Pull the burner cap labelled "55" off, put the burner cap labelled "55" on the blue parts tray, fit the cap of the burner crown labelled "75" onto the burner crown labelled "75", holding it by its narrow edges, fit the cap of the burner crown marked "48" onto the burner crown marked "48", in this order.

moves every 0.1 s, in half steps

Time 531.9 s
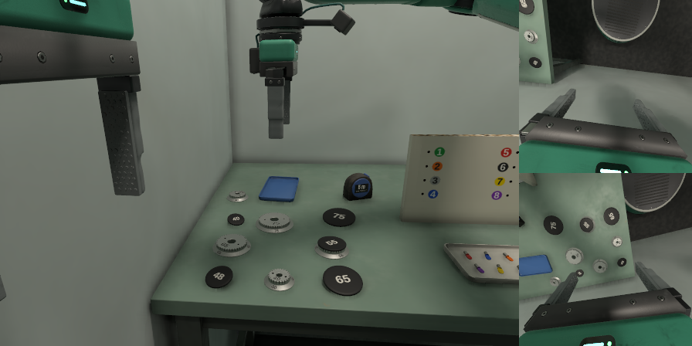C518 R509528380500600499484499401110e597469411 L474524290500600499485499401110e467482199

R504498497500500500467 L502498496
R507504499
R514514503
R527534508e524520502
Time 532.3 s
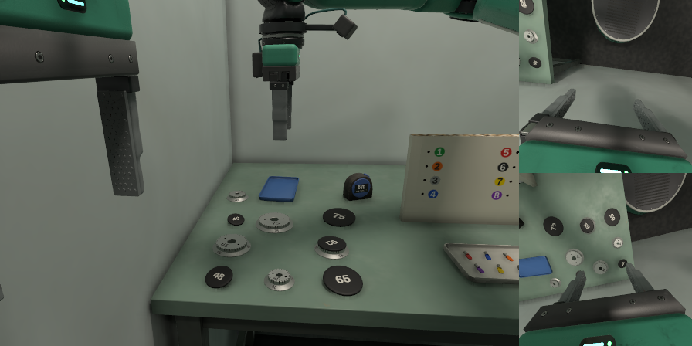C518 R510530381500600499484499401077e598471411 L473524290500600499485499401110e467482199

R540554515e538494493 L503498499
R551566519e544464483
R558574520
R560582519
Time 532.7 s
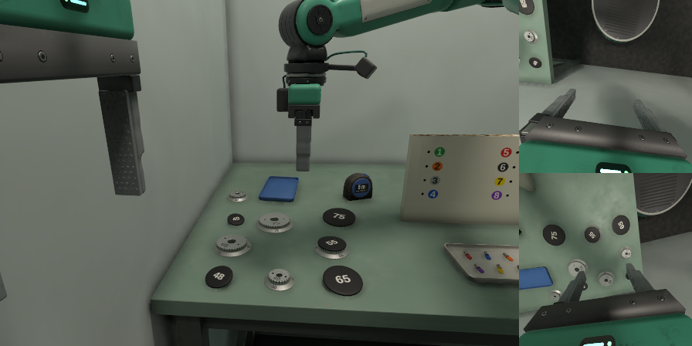C518 R521545385500600499484499401077e607466408 L474524290500600499485499401110e467482199

R559584521
R557586522
R553586520
R544586515
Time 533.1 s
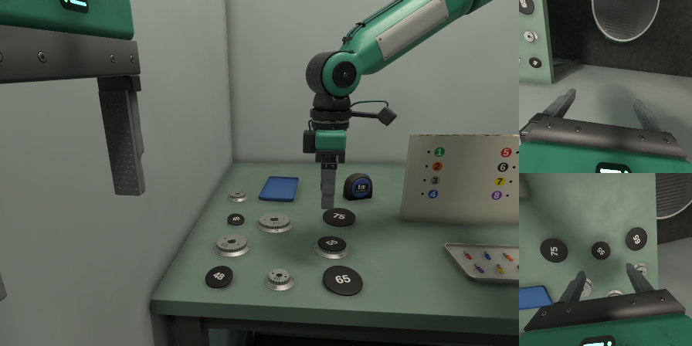C518 R532564389500600499484499401077e610460405 L474524290500600499485499401110e467482199

R531586510
R518574505
R509552500503500499500
R504528497
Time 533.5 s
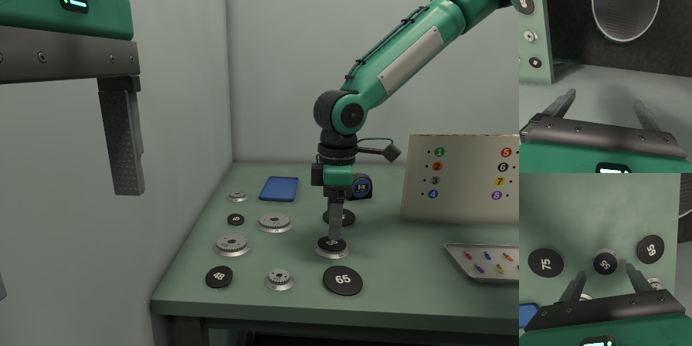C518 R535578391501600499484499401077e607465408 L474524290500600499485499401110e467482199

hold
R501500498
hold
hold
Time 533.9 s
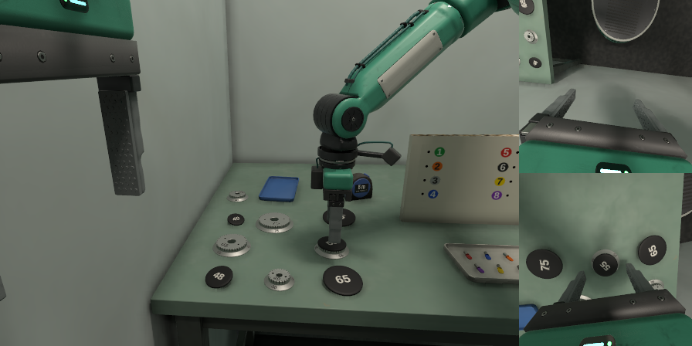C518 R535579391501600500484500401077e606467409 L474524290500600499485499401110e467482199

hold
hold
R503496495
hold
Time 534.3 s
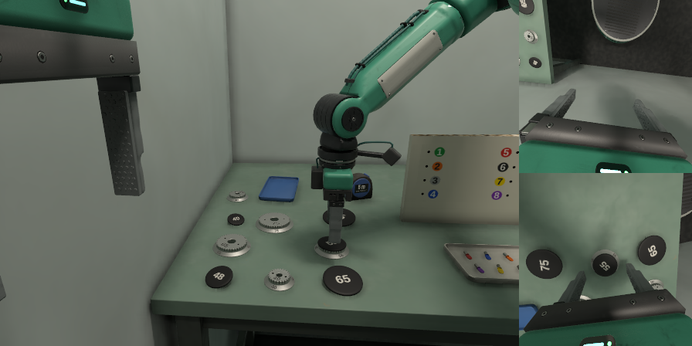C518 R535579390501600500484500401077e606467409 L474524290500600499485499401110e467482199

hold
hold
R502504501
R502514501
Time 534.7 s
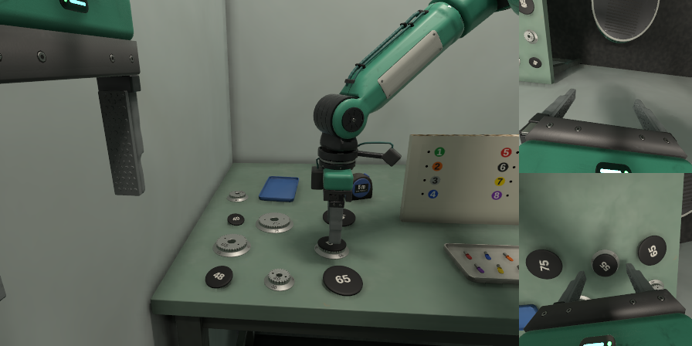C518 R535580391501600500484500401077e606467409 L474524290500600499485499401110e467482199

R500528500499498502500
R500534500
R500530500
R501520498
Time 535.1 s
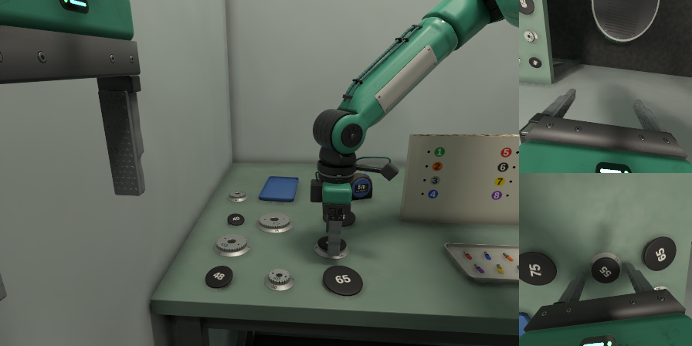C518 R535586391500600499485499401077e605471410 L474524290500600499485499401110e467482199

R501510498
hold
hold
hold
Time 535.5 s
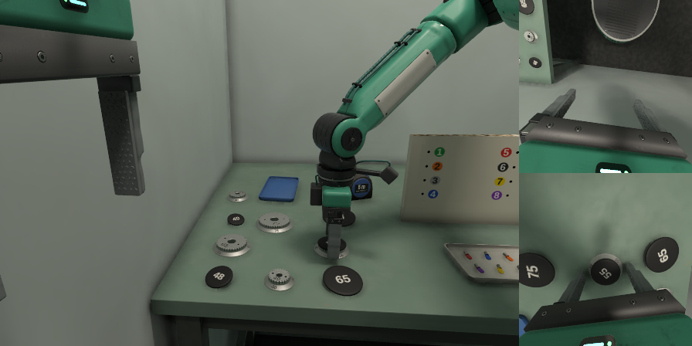C518 R535587391500600499485499401077e604472411 L474524290500600499485499401110e467482199

R501498498500500500472
hold
hold
hold
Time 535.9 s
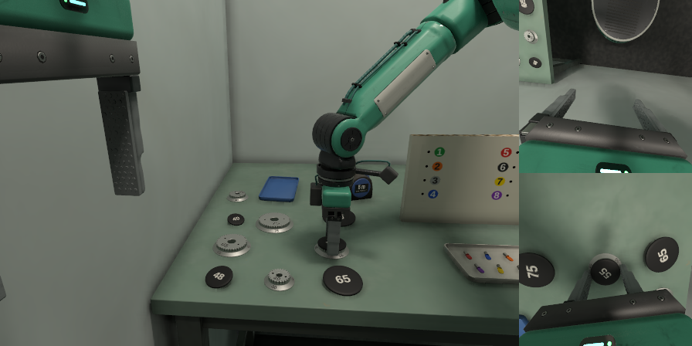C518 R535587391500600499485499401054e604473411 L474524290500600499485499401110e467482199

R504496497
R503492499500500500493
R501488498500500500504
R501486498
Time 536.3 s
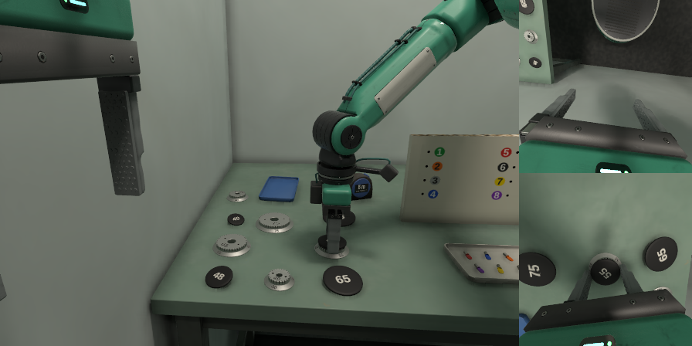C518 R535587391500600499485499401054e604472410 L474524290500600499485499401110e467482199

R502480496
R502470496
R501464498
R501464498
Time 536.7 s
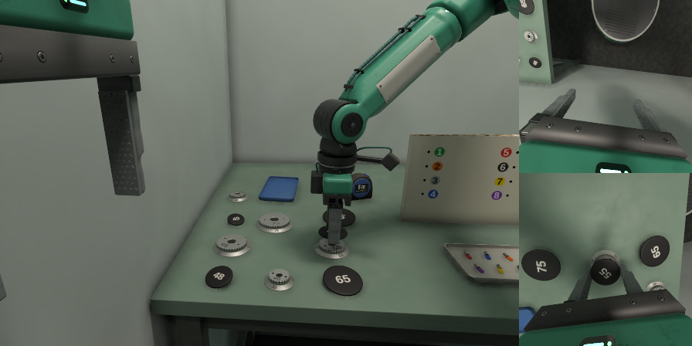C518 R535581391500600499485499401054e606468409 L474524290500600499485499401110e467482199

R502474496
R502486496
hold
hold
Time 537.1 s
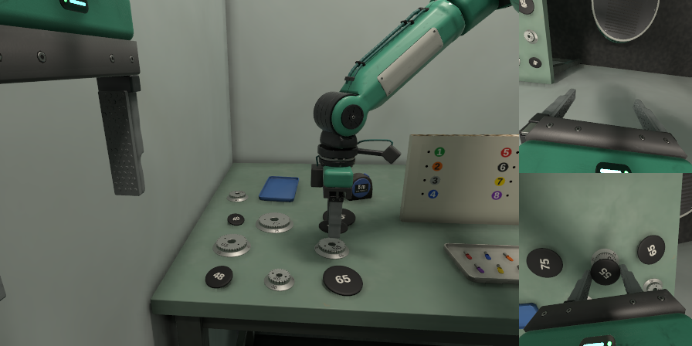C518 R535578391500600499485499401054e607466408 L474524290500600499485499401110e467482199

hold
R503488499e499494502 L502488496e501492503
R503470499e499476502 L502472496e501474503
R501454498e499462502 L502456496e501458503
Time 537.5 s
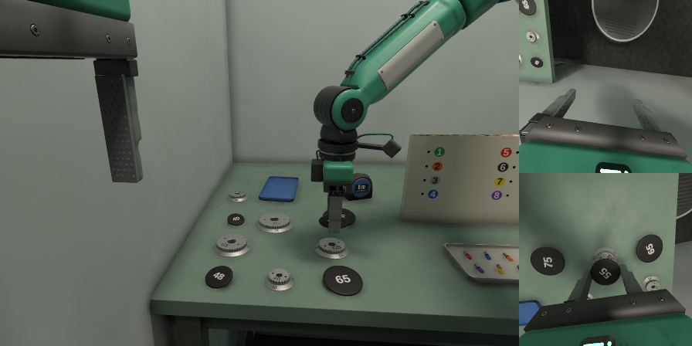C518 R535574391500600499485499401054e607463408 L473520290500600499485499401110e467480199

R502450496e499458502 L502450496e501454503
R502452496e499460502 L502452496e501458503
R501462498e496466503 L501462498e501464503
R501480498e494484503 L503480499
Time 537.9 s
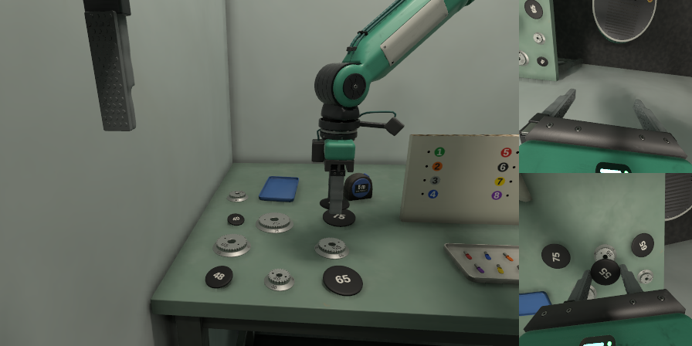C518 R535566391500600499485499401054e607454408 L474512290500600499485499401110e467471199

Re498498504
hold
L502498496
hold
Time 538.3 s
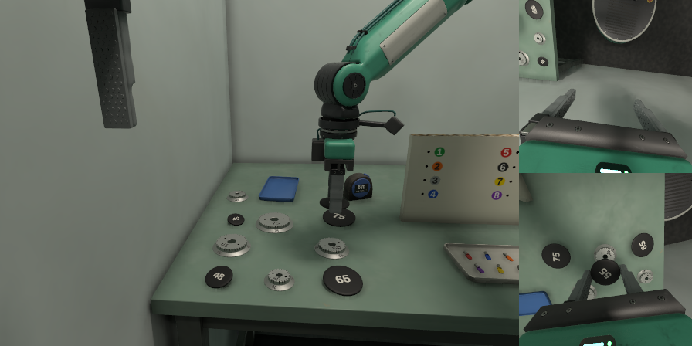C518 R535566391500600499485499401054e607453408 L474512290500600499485499401110e467470199

R503496499
R499498511500498500500
R495502527500496500500
R489506553500490500500
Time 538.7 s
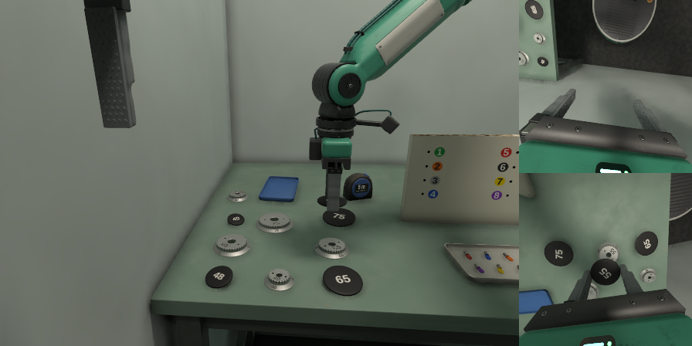C518 R534567395500600499487499401054e607454408 L474512290500600499485499401110e467470199

R482510579500486500500
R479512598502484501500
R478512604502482501500
R477512606502482501500
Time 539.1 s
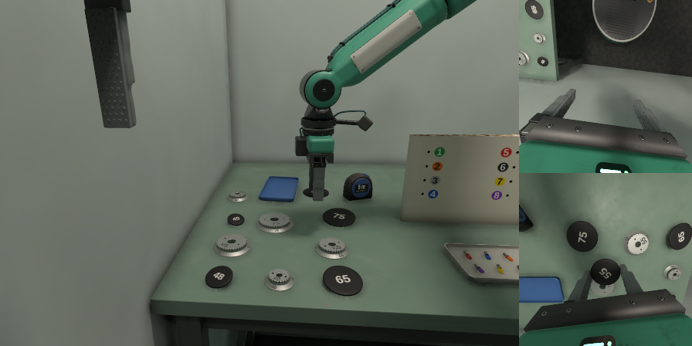C518 R530569413500600499498499400054e605459410 L474512290500600499485499401110e467470199

R476512608502482501500
R475512605503480499500
R477512606503480499500
R477512606502482501500
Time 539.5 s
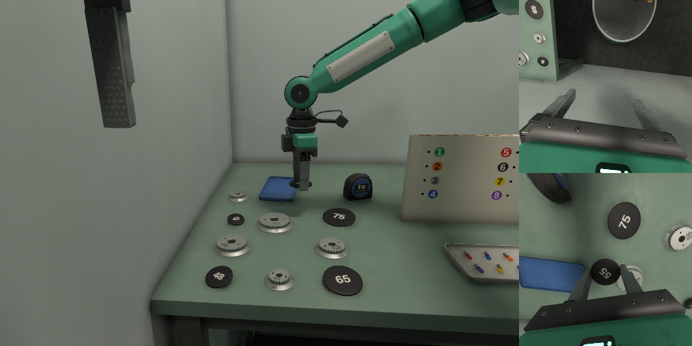C518 R524573438500600499514499401054e602470413 L474512290500600499485499401110e467470199

R476512608502482501500
R474512607503482499500
R476514608503482499500
R477520601502482501500
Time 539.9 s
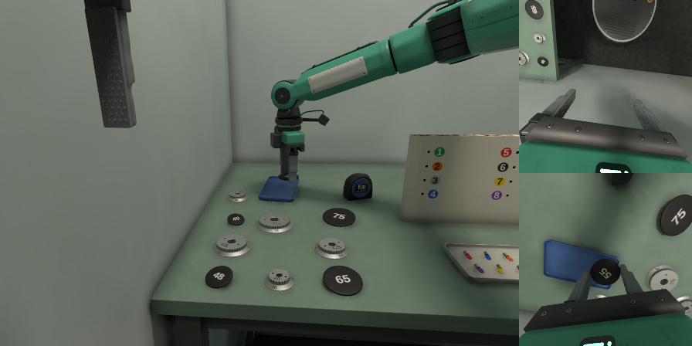C518 R518577461500600499527499404054e595489415 L474512290500600499485499401110e467470198

R479526593502482501500
R486530563503486499500
R493530530503492499500
R500518509504496500500
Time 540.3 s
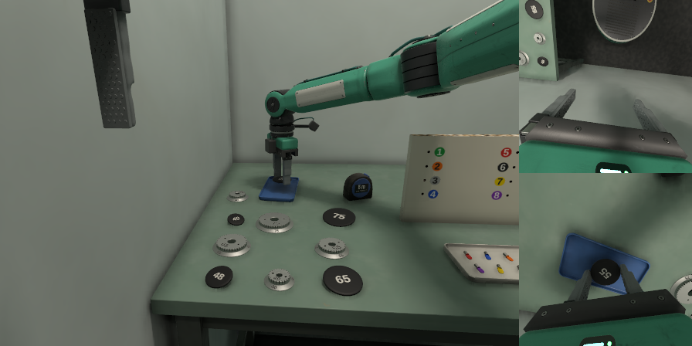C518 R515584473500600499535499406054e583505413 L473512290500600499485499401110e467470198

hold
hold
hold
hold
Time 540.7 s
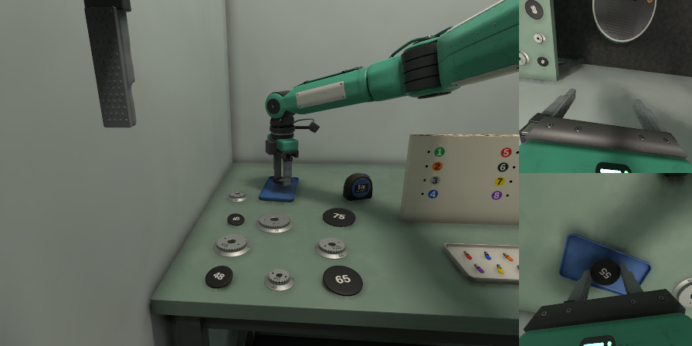C518 R515584473500600500536500407054e583505413 L474512290500600499485499401110e467470198

R497500496
R496502498
R496504500
R496506500
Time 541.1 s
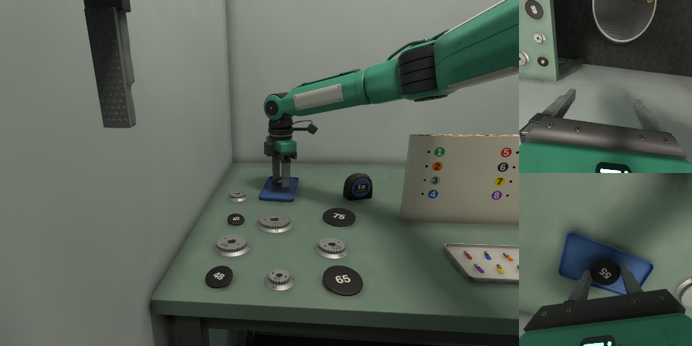C518 R514585473500600500536500407054e582506412 L474512290500600499485499401110e467470198

R496506498
R499506497
R502506496
R502506496
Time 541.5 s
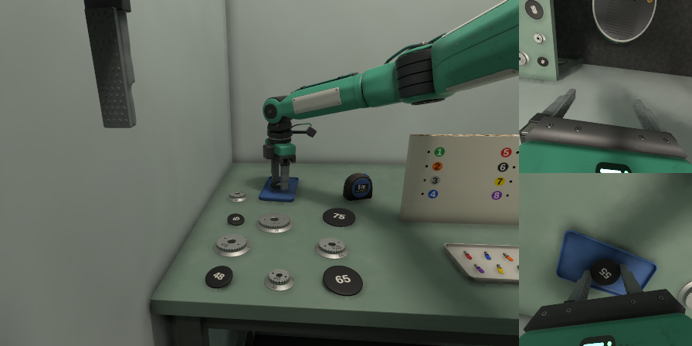C518 R514588473500600500536500407054e580508412 L474512290500600499485499401110e467470198

R502506496
R502506496
R504504497
R502496496
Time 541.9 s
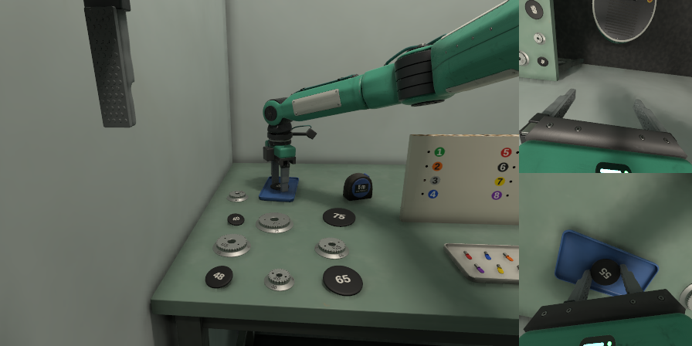C518 R513588473500600500536500407054e580509412 L474512290500600499485499401110e467470198

hold
hold
hold
hold
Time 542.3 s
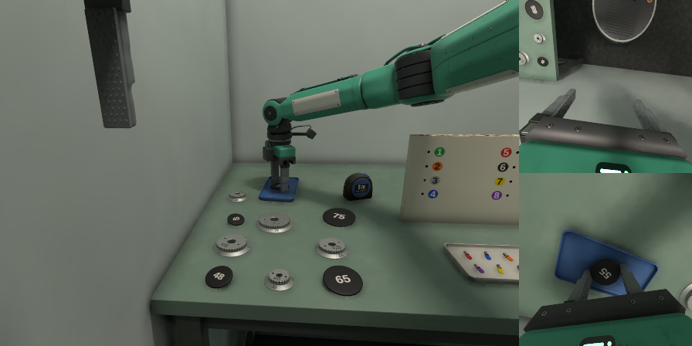C518 R513588473500600500536500407054e580508412 L474512290500600499485499401110e467470199

hold
R503496499500500500515
hold
hold
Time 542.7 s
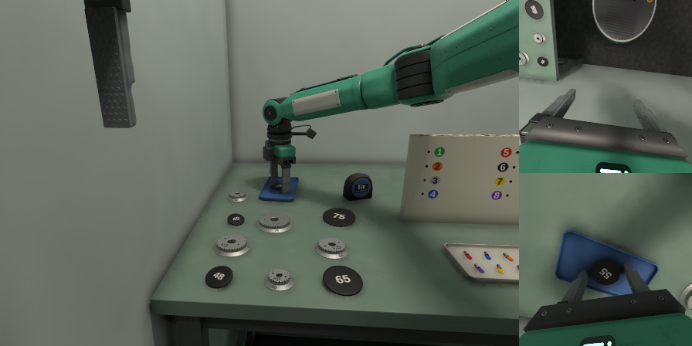C518 R513588473500600500536500407069e580509412 L474512290500600499485499401110e467470198

hold
hold
hold
hold
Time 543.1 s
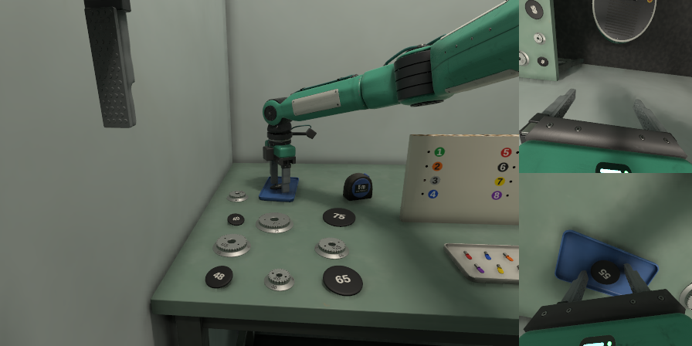C518 R513588473500600500536500407069e580509412 L474512290500600499485499401110e467470198

R502484496
R506470494501498498500
R515452481502488496500
R526444460504476497528
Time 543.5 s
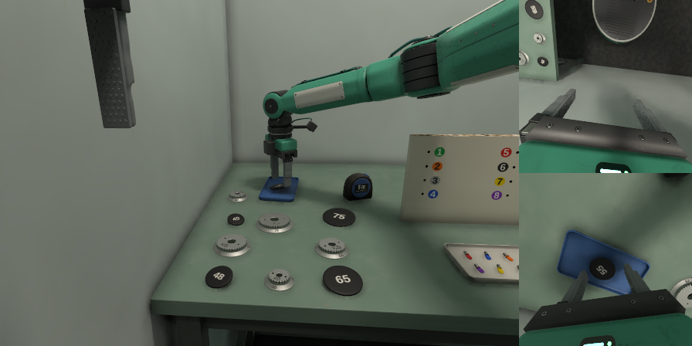C518 R515582471502600501541500409069e583505413 L473512290500600499485499401110e467470198

R542452439505470496500
R552470421505466496500
R555486411505466496500
R556494410503466495500
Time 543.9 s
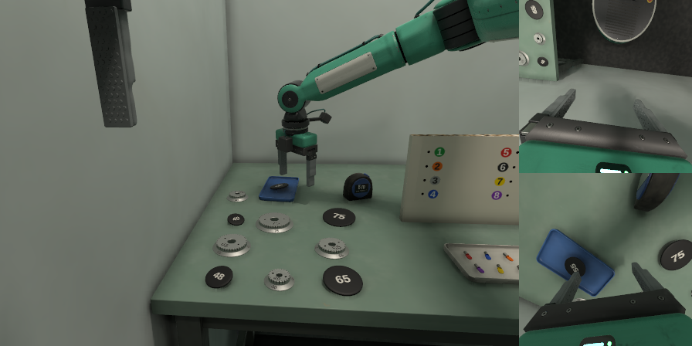C518 R525577455504600506561502421097e597483414 L474512290500600499485499401110e467470198

R556498410503466495500
R557498412503466495500
R557498411504466493500
R557500412504466493500
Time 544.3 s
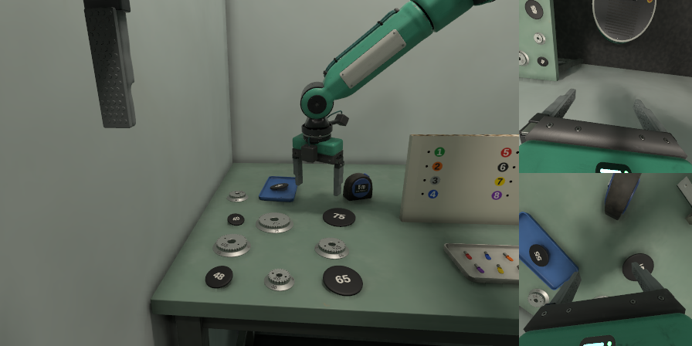C518 R537577437506599510579501438097e602463412 L474512290500600499485499401110e467470199

R553504415503468495500
R547508425502472496500e507468490
R532514449502478496500
R517518473501486498500
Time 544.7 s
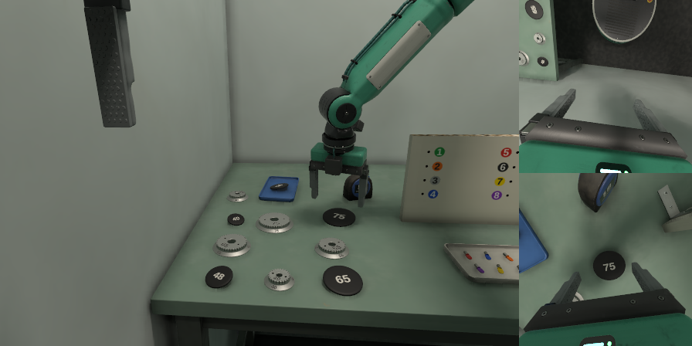C518 R545579424507599514589500454097e603455409 L474512290500600499485499401110e467469199

R508514489501492498500
hold
hold
R501496498
